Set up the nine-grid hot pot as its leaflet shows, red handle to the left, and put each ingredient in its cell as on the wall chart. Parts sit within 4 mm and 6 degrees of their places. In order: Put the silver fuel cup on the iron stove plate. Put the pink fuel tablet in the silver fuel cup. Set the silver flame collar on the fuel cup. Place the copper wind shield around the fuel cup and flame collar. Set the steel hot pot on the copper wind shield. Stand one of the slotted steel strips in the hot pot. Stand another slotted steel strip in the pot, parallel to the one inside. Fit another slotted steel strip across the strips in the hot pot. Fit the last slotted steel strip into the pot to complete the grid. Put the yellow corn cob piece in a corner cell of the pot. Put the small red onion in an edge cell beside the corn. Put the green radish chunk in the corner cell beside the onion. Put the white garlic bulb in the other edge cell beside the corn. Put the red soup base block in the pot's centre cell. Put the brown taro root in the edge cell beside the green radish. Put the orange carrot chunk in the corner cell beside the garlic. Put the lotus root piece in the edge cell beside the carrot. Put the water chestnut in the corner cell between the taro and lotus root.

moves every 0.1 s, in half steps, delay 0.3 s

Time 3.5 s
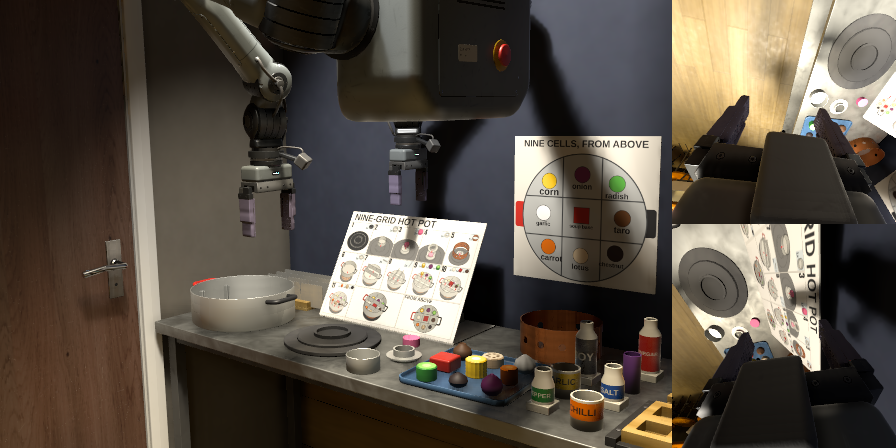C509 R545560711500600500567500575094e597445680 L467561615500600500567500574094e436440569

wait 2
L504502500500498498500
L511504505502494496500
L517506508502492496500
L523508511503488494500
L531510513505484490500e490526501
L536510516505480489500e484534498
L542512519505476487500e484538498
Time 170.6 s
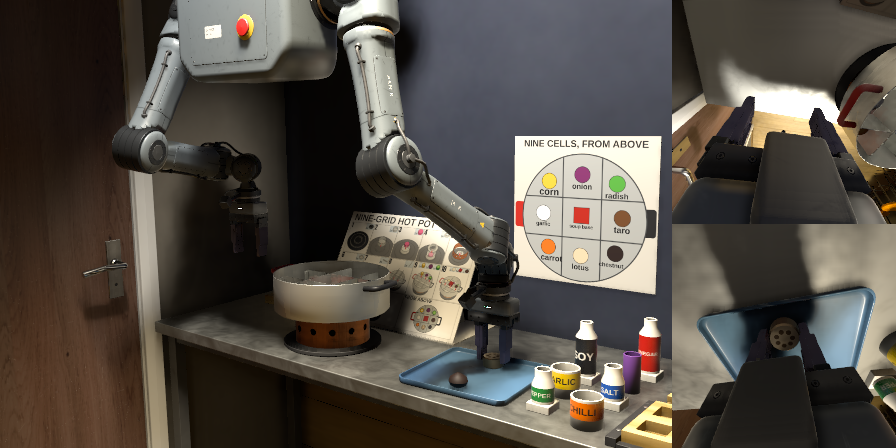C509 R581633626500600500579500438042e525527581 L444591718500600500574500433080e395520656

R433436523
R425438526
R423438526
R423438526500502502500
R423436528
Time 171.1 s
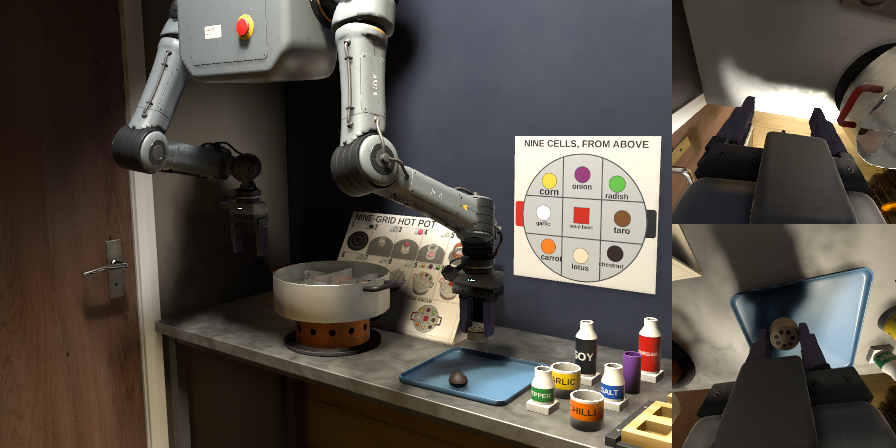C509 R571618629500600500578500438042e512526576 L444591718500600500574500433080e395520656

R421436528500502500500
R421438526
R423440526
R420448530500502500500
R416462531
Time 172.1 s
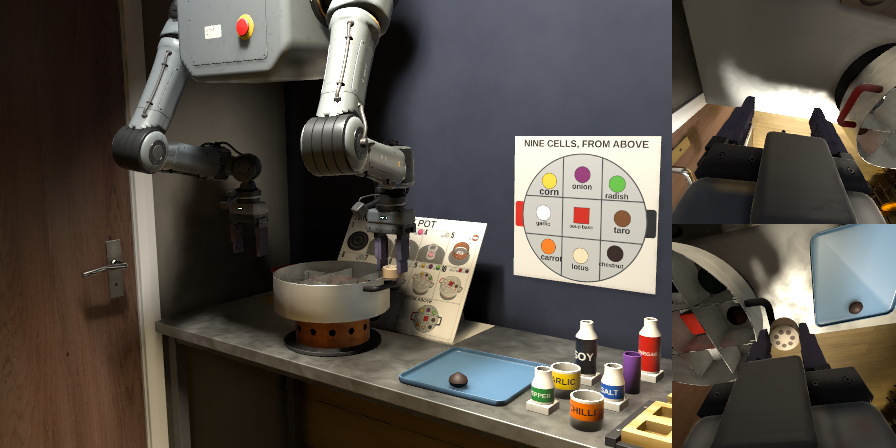C509 R527588644501600500577499436042e504516560 L444591718500600500574500433080e395520656

R402496534
R402496534
R406498534500502500500
R425506528
R447512520
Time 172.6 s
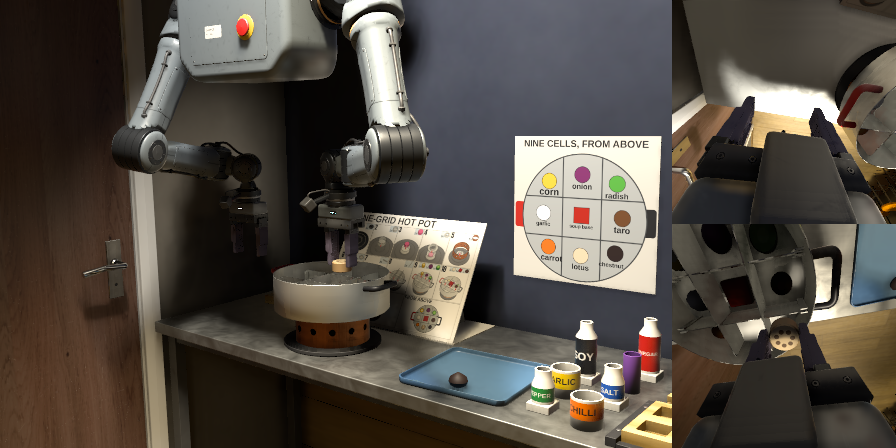C509 R500586653500600500575500434042e527521568 L444591718500600500574500433080e395520656

R471508511
hold
hold
hold
R500520502
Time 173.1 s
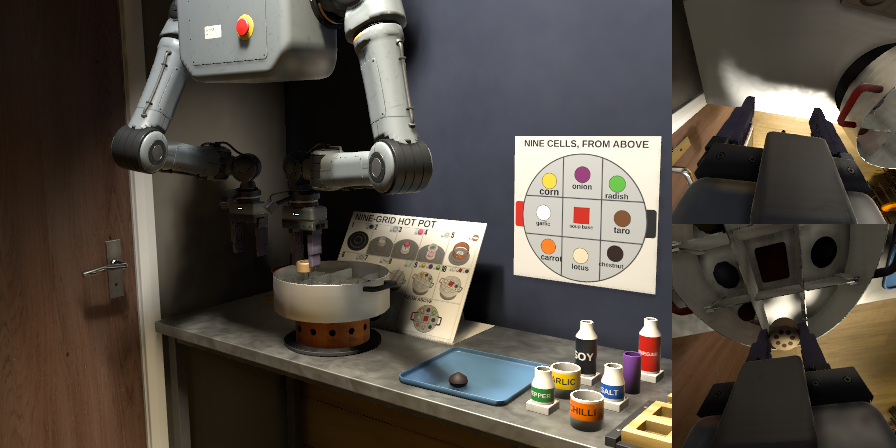C509 R482587659501600500575500433042e529527583 L444591718500600500574500433080e395520656

R500544502
R500562500
R500572500
R500572500
R500564500
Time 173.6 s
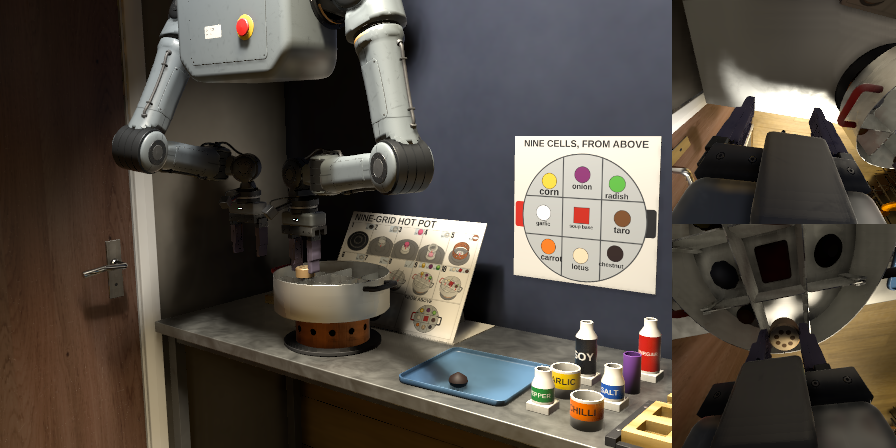C509 R482592659501600500575500433042e530527584 L444591718500600500574500433080e395520656

R500546500
R500530500500500502510e506502515
R500514500500500502507e505500509
R502504500500500500500e502500502
Re500500498
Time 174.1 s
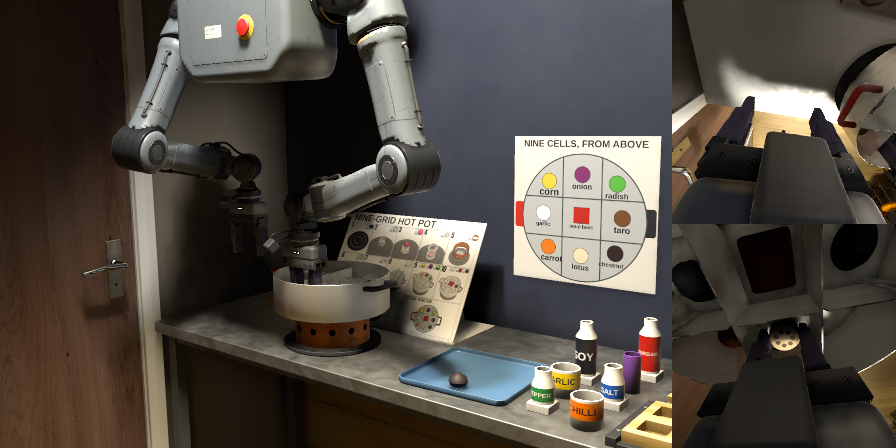C509 R482610659501600500575500433042e534528590 L444591718500600500574500433080e395520656

hold
hold
hold
hold
R500474500
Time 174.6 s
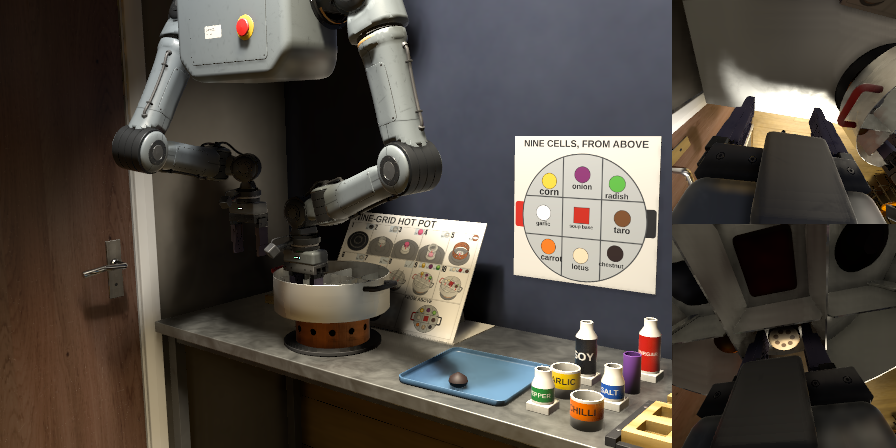C509 R482612659500600500575500433049e534528592 L444591718500600500574500433080e395520656

R500446500
R498420500
R502404498
R513410489
R527428477
R547462459
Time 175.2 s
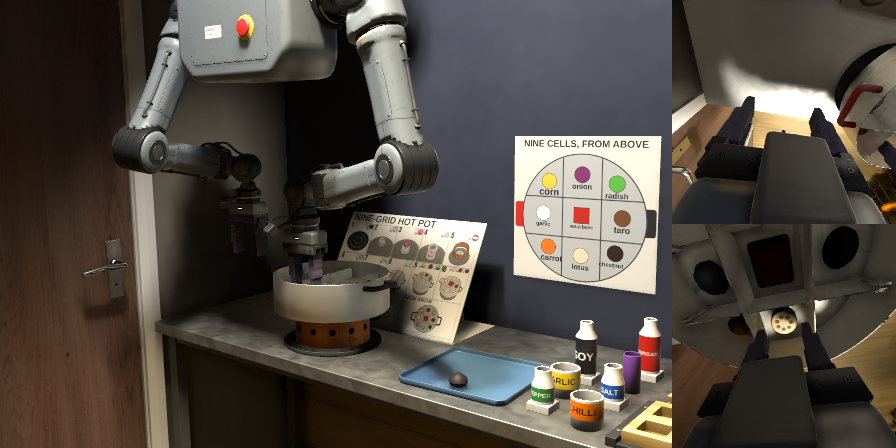C509 R482601659500600500575500433049e532528587 L444591718500600500574500433080e395520656

R564496445500498500500
R578516434
R582522430
R582524432500498498500
R580526432
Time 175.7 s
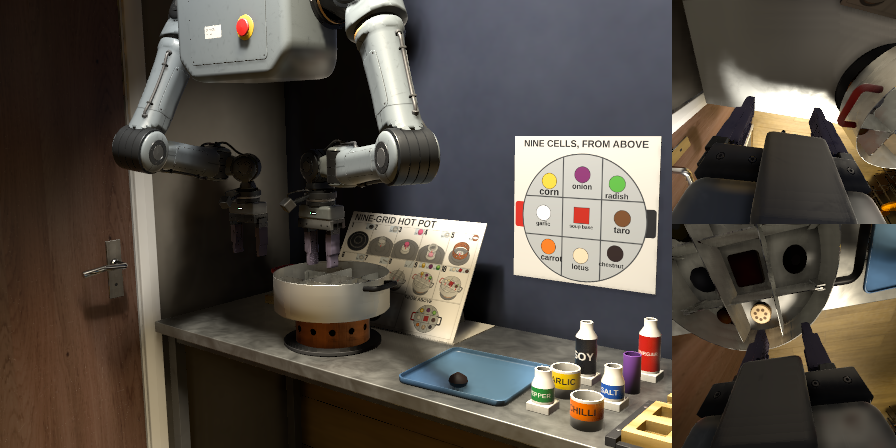C509 R492586651500600500575500434049e531522571 L444591718500600500574500433080e395520656

R580532434500498500500e508450445
R578542434e519456458
R575548438500498500500e533460471
R573550438
R571552437500498500500
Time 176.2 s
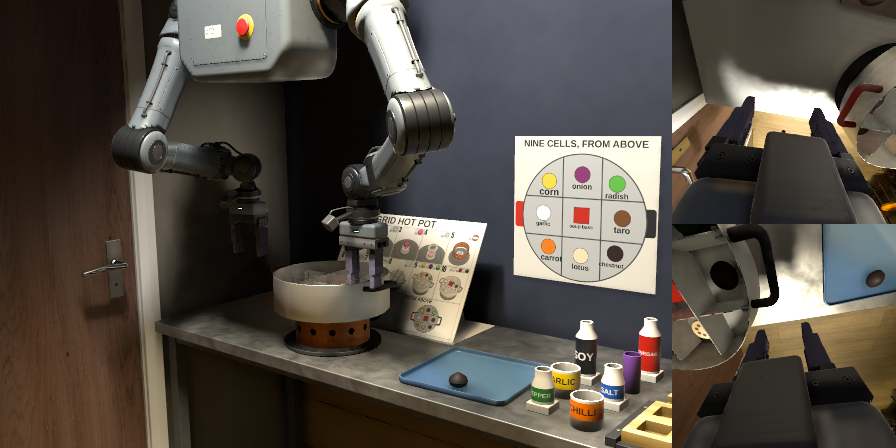C509 R516594630500600500576501435049e535508551 L444591718500600500574500433080e395520656

R573554438
R575552438500498498500
R573552438
R571552437500498500500
R569550441
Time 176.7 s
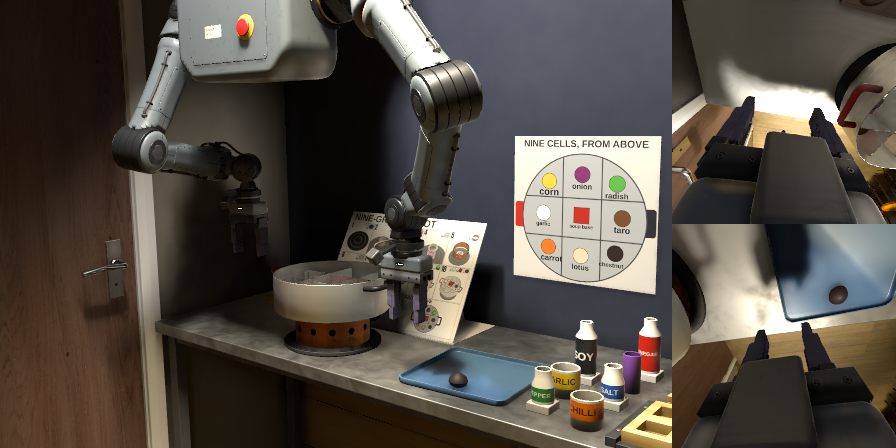C509 R537609613500600500577500437049e545498545 L444591718500600500574500433080e395520656

R558542452
R544532463
R524516481
hold
hold
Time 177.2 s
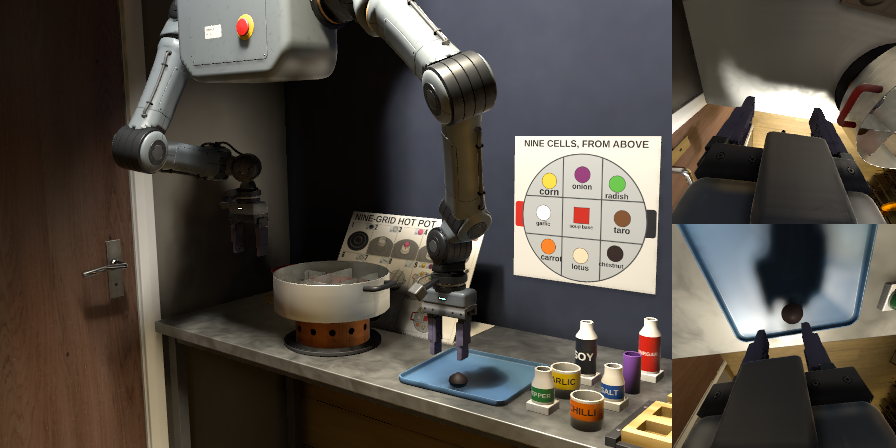C509 R555622598500600500578500438049e550495545 L444591718500600500574500433080e395520656

hold
hold
R498512500
R498526500
R498534500500498500500
R500534500
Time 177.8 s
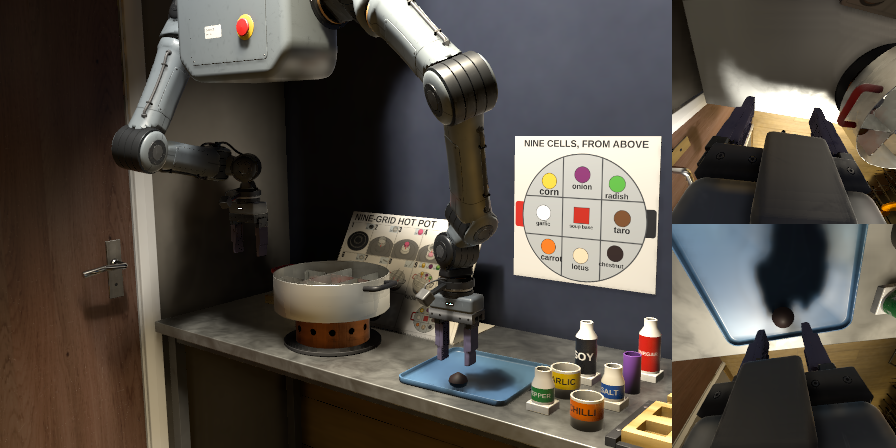C509 R557623596500600500578500438049e550495546 L444591718500600500574500433080e395520656

R500530500
R500522500
R500510500
hold
R500500500
